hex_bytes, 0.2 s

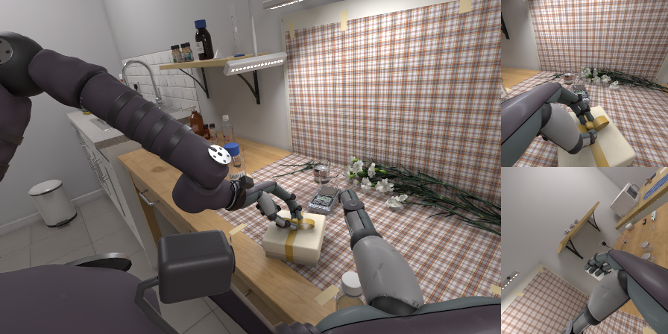R 131 137 172, 49 -2 87, 87 -2 -49, 114, tips 15 -24 137, 21 109 141, 4 109 141, -13 110 136, -28 111 118. L 54 383 500, 63 76 -17, -40 13 -91, 11, tips 17 -26 139, 24 -54 140, 7 -51 138, -9 -36 58, -23 -35 52. Camera 451, -5 42 91, 99 13 0

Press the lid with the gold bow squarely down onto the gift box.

8008008018008008000008008008008008008008008008008008008008008008008007FF800800800800FF3800800800800800800800800800800800800800800800
